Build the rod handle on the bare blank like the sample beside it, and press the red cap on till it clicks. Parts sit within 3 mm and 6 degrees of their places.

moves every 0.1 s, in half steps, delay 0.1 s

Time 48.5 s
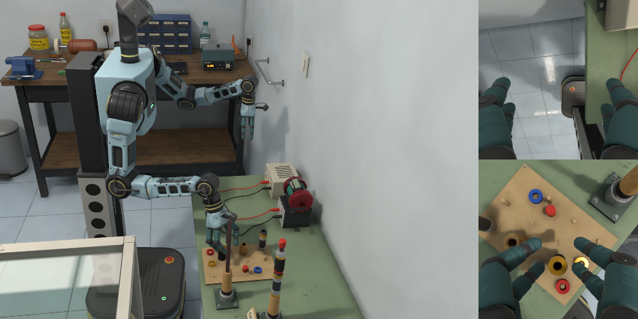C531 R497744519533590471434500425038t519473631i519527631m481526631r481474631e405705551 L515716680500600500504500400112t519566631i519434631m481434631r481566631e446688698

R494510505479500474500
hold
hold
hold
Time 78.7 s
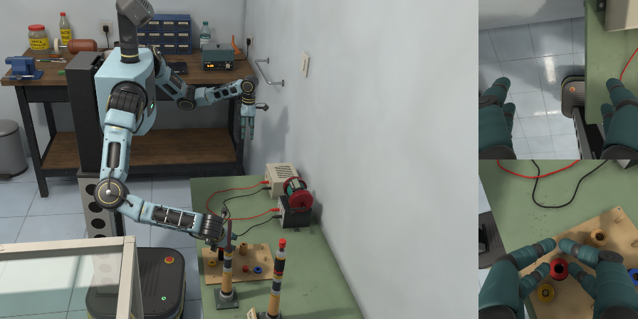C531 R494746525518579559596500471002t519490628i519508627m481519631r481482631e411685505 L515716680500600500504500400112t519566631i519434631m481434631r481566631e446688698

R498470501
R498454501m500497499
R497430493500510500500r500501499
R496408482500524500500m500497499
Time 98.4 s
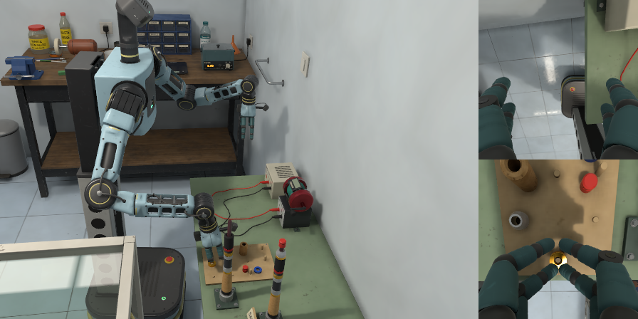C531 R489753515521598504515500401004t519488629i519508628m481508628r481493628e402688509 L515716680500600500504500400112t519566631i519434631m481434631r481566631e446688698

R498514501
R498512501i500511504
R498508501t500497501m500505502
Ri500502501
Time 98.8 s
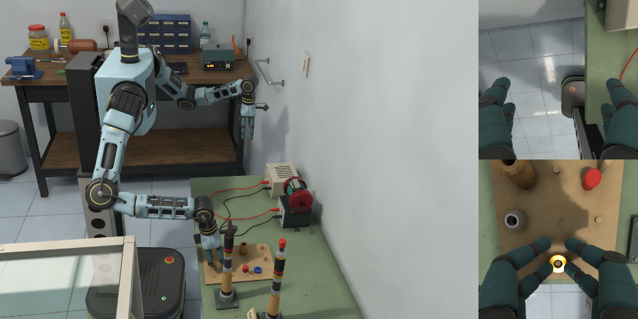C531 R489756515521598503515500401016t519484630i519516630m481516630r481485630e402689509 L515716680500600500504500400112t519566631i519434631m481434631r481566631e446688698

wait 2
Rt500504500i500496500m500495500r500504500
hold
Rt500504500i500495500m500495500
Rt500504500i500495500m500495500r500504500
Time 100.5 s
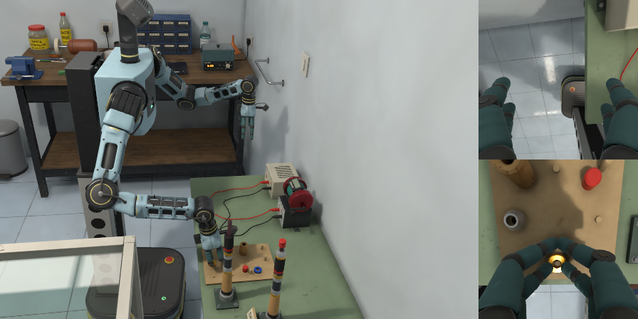C531 R489756515521598503515500401000t519493631i519506631m481511631r481485631e402689509 L515716680500600500504500400112t519566631i519434631m481434631r481566631e446688698

R498482501t500501499
R510470507
R527458516
R554450530
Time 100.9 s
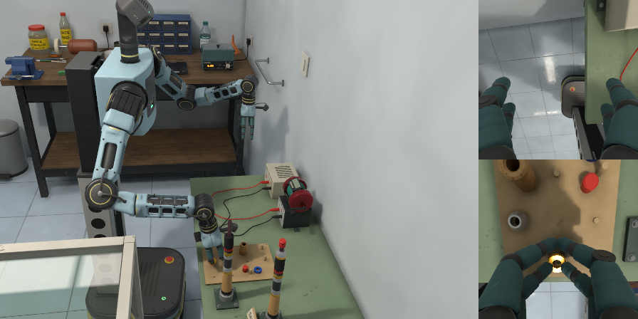C531 R490753515521598503515500401000t519492630i519506630m481511631r481485631e402688509 L515716680500600500504500400112t519566631i519434631m481434631r481566631e446688698

R580446544
R596448554
R600456557
R591468553
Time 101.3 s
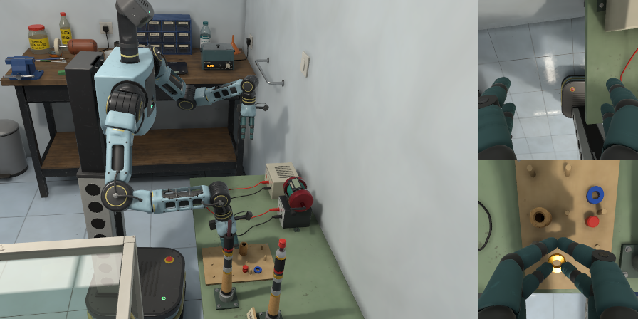C531 R503745522520598503515500401000t519492630i519506630m481511631r481485631e413690510 L516716680500600500504500400112t519566631i519434631m481434631r481566631e446688698

R578482543
R555496532
R528510518
R510516507
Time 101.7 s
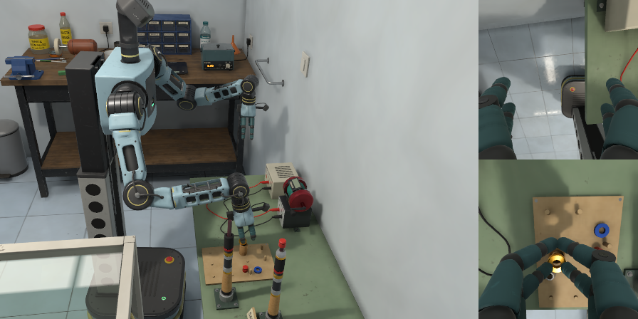C531 R516743529520598503515500401000t519492630i519506630m481511631r481485631e429692516 L516716680500600500504500400112t519566631i519434631m481434631r481566631e446688698

R500514500
R498508501
R498504501
hold
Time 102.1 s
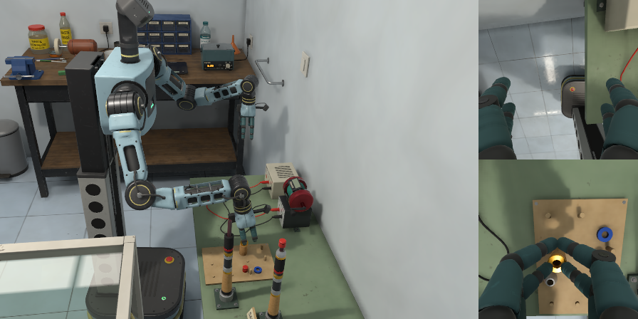C531 R516745529521598503515500401000t519492630i519506630m481511631r481485631e429693517 L515716680500600500504500400112t519566631i519434631m481434631r481566631e446688698

hold
R498498501
R498496501t500497500i500503500m500499499r500501499
R497496499502500495500t500488501i500513501m500509500r500494500
R496494500502500486500t500482501i500519501m500515500r500489500
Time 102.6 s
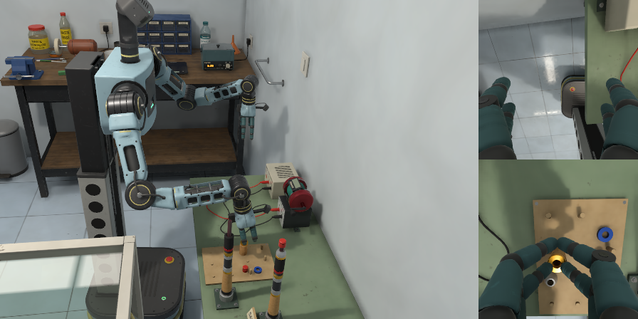C531 R516745529521598503515500401000t519492630i519506630m481511631r481485631e429693517 L515716680500600500504500400112t519566631i519434631m481434631r481566631e446688698

R494494501503500474500i500518500m500515500e456500485
R492496502505500464500t500491500
R492500502507500459500
R492506502507500455500i500502500
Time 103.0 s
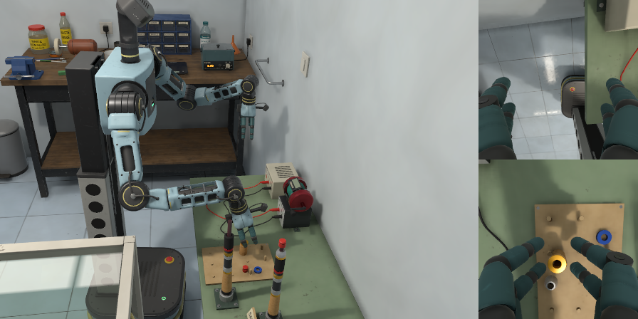C531 R516744529532595505515500401033t519475631i519524631m481525631r481475631e423693515 L516716680500600500504500400112t519566631i519434631m481434631r481566631e446688698

R491512500507500455500r500499500
R491514500506500455500
R490510498504500467500
hold
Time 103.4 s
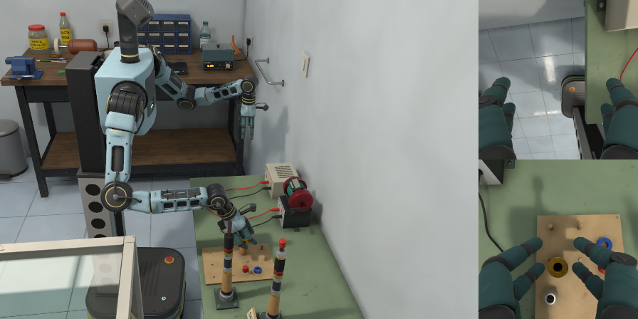C531 R516745529554583509515500401036t519474631i519526631m481526631r481474631e410694515 L515716680500600500504500400112t519566631i519434631m481434631r481566631e446688698

hold
hold
hold
R498500501
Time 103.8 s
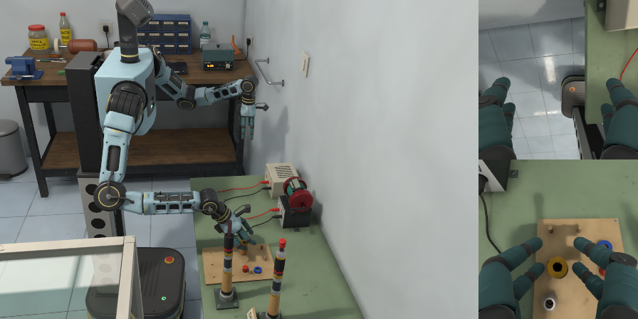C531 R515746529561579510515500401036t519474631i519526631m481526631r481474631e406694516 L515716680500600500504500400112t519566631i519434631m481434631r481566631e446688698

Rt500506500i500495500m500495500r500505500
R501500502
Ri500495500m500495500
Rt500504500i500495500m500495500r500505500
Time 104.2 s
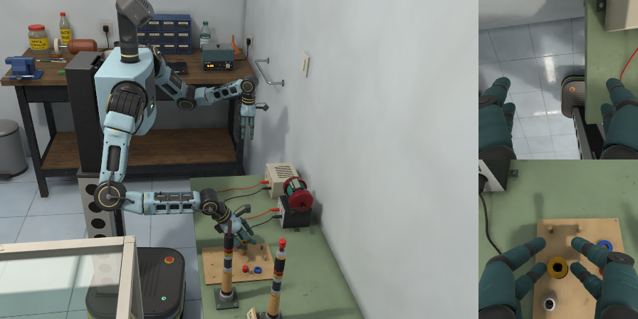C531 R515746529561579510515500401027t519479631i519522631m481522631r481478631e406694516 L515716680500600500504500400112t519566631i519434631m481434631r481566631e446688698

R500498500500502500500t500503499i500496499m500496499r500504499
Rt500507498i500490497m500490497r500510497
Rt500511496i500485494m500484494r500516494
R498498501500502500500t500510496i500485494m500482493r500517493
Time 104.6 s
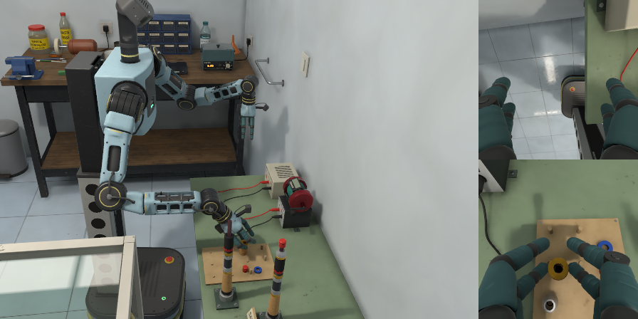C531 R516746529561579509514500401016t519484630i519516630m481520631r481480631e406694516 L515716680500600500504500400112t519566631i519434631m481434631r481566631e446688698

Rt500496502i500505503m500500501r500501501
R498496501m500500501
R498492501i500511505
R498486501
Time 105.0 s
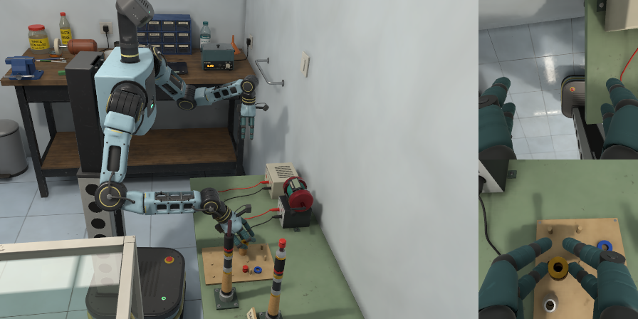C531 R516746529561579509514500401015t519484631i519515630m481520631r481480631e406695517 L515716680500600500504500400112t519566631i519434631m481434631r481566631e446688698

R498474501m500498500
R498458501t500499500r500503500
R496436495i500501500m500497500
R489416485
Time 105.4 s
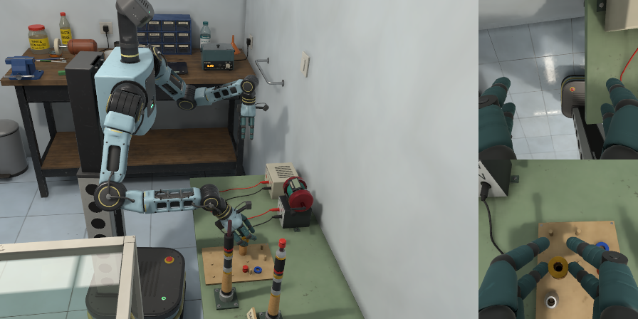C531 R516741529561579509513500401020t519482631i519518631m481520632r481480632e406694516 L515716680500600500504500400112t519566631i519434631m481434631r481566631e446688698

R478400473r500503499
R470392459m500496499e479462455
R463390449r500504498
R459390440
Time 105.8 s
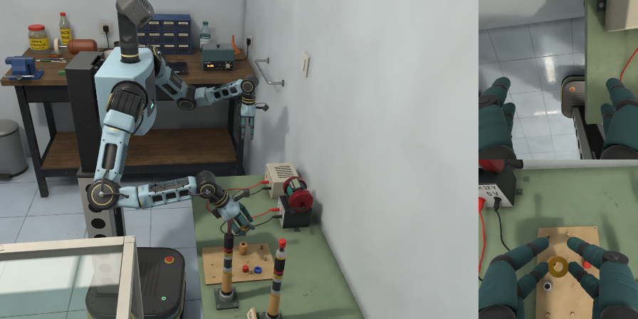C531 R512725525561579509513500401021t519481631i519518631m481520632r481480632e403690511 L515716680500600500504500400112t519566631i519434631m481434631r481566631e446688698

R457392436
R455394433500498500500
R455396428m500495498r500504499
R456400424
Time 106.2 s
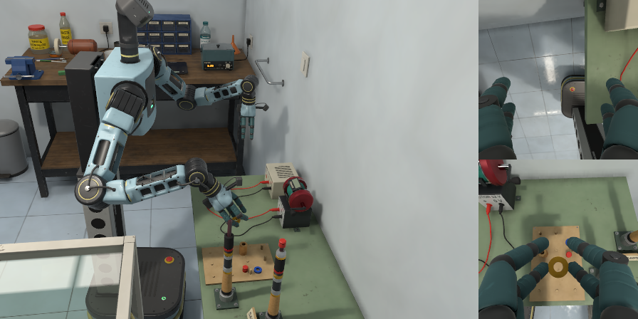C531 R505707514561579509514501401021t519481631i519518631m481520632r481480631e398684505 L515716680500600500504500400112t519566631i519434631m481434631r481566631e446688698

R456402421
R457404418r500505498
R460406415
R463412411m500495498
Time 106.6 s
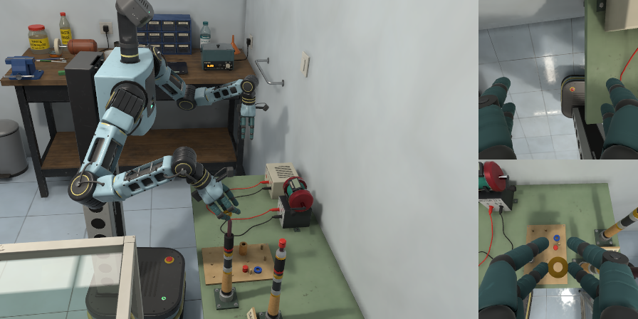C531 R498691501561579510515501401021t519481631i519518631m481519631r481480631e395680503 L515716680500600500504500400112t519566631i519434631m481434631r481566631e446688698

R469420411r500506498
R479434413497498499500e516470473
R490452423
R501470436
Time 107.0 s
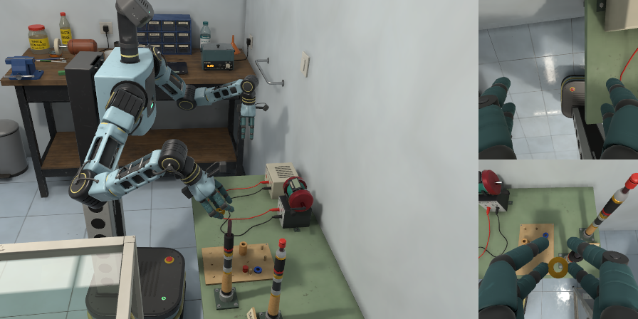C531 R494679486561579510515500401021t519481631i519518631m481519631r481481631e397677500 L515716680500600500504500400112t519566631i519434631m481434631r481566631e446688698

R506484455
R504492476500502500500
Rm500494499r500506499
Rr500507499
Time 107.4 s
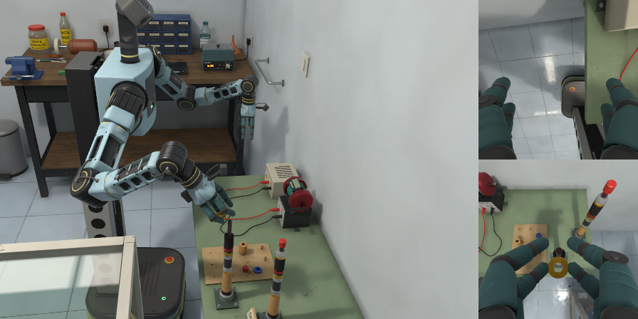C531 R495676479561579510515500401021t519481631i519518631m481519631r481481631e400673497 L516716679500600500504500400112t519566631i519434631m481434631r481566631e446688698

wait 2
Rr500507498
R499500503
R511502504m500493498
R525504506
R532506507
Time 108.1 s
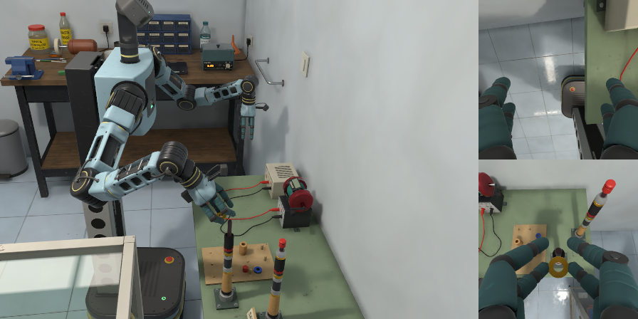C531 R495676479561579509515500401021t519481631i519518631m481519631r481481632e400673496 L515716680500600500504500400112t519566631i519434631m481434631r481566631e446688698

R529510506
R518516505
R508522503
R502532504m500492498r500507497
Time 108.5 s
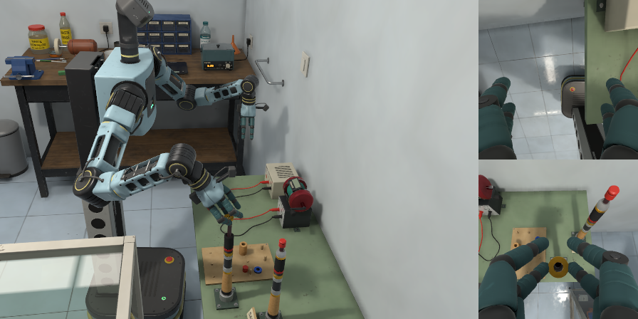C531 R500678479561579509515500401021t519481631i519518631m481519631r481481632e403672495 L516716680500600500504500400112t519566631i519434631m481434631r481566631e446688698

R499542503
R496552502
R496554502
R496548502
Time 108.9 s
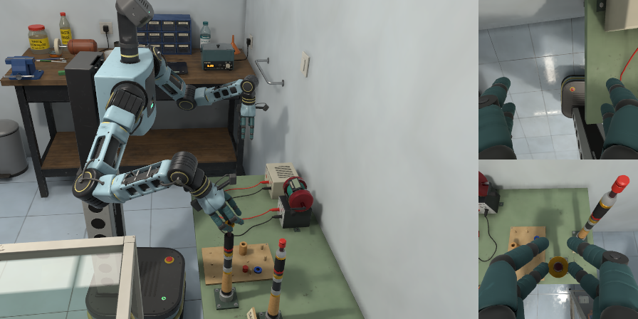C531 R501685480561579509515500401021t519481631i519518631m481519631r481481631e401674497 L515716680500600500504500400112t519566631i519434631m481434631r481566631e446688698

R496536502r500508498
R496522502m500492497
Re496496500
hold
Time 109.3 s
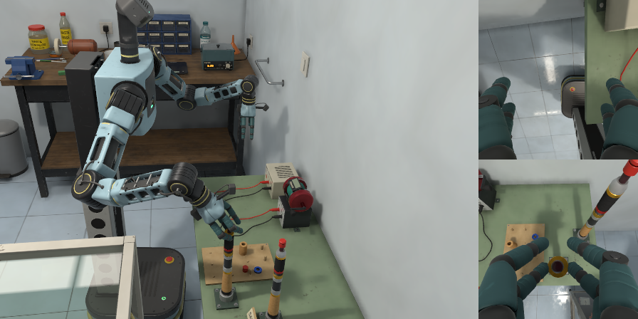C531 R500692480561579509515500401021t519481631i519518631m481519631r481481631e400677499 L516716680500600500504500400112t519566631i519434631m481434631r481566631e446688698

hold
hold
hold
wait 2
R497496504
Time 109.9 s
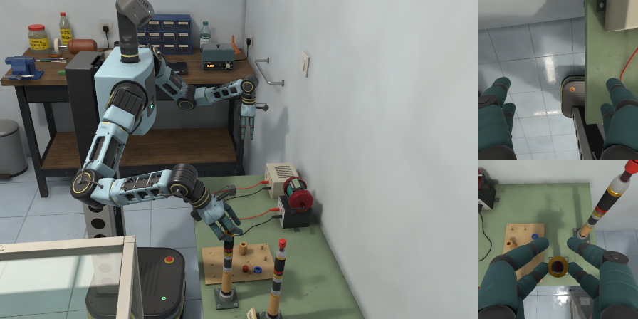C531 R501692480561579509515500401021t519481631i519518631m481519631r481481631e399676499 L516716680500600500504500400112t519566631i519434631m481434631r481566631e446688698

Rr500509498
hold
Rr500509497
hold
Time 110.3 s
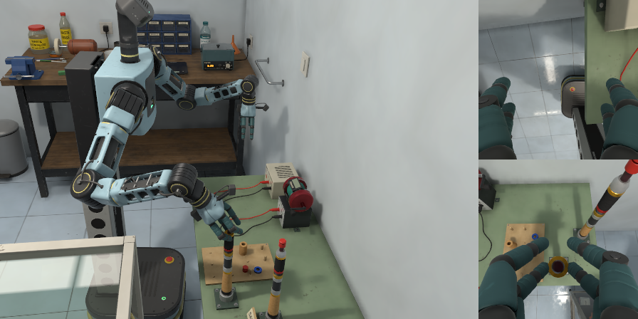C531 R500692480561579509515500401021t519481631i519518631m481519631r481481631e399676499 L516716679500600500504500400112t519566631i519434631m481434631r481566631e446688698

hold
Rt500493500i500507500m500500499r500501498
Rm500501499r500499498
R496498502500502500500m500502499r500498498
